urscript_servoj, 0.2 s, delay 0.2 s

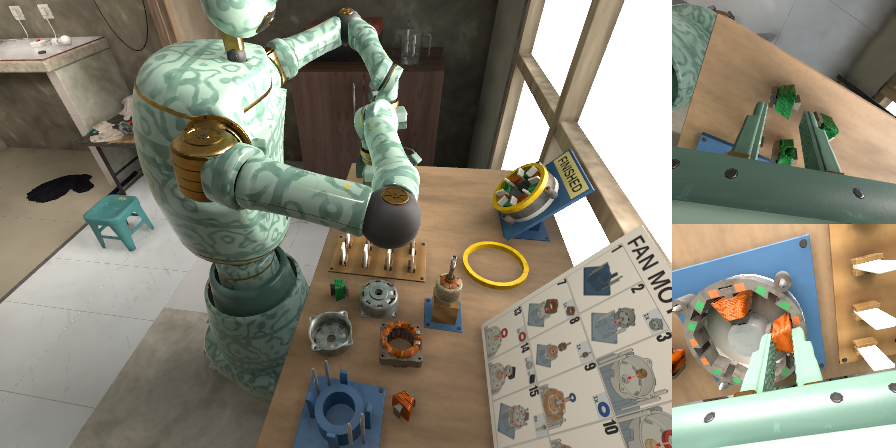R joints 94 23 -86 121 -137 117 68, 394 -49 63, 0 0 -100, -17 -99 0, 18. L joints 119 47 -112 125 120 -91 19, 429 189 73, 0 0 -100, 99 11 0, 34. Torso joints 222. Base. Camera 357 -752 593, -7 76 -64, 100 4 -7
servoj([1.6328, 0.4020, -1.4964, 2.1037, -2.3913, 2.0376, 1.1800]) # right
rq_move(213) # right
servoj([2.0726, 0.8212, -1.9461, 2.1802, 2.0870, -1.5816, 0.3243]) # left
rq_move(176) # left
set_torso([0.222])
set_base([0.000, 0.000, 0.0000])

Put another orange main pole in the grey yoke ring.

servoj([1.6157, 0.4029, -1.5097, 2.0974, -2.4064, 2.0220, 1.1826]) # right
rq_move(255) # right
set_base([0.000, 0.000, -0.0001])
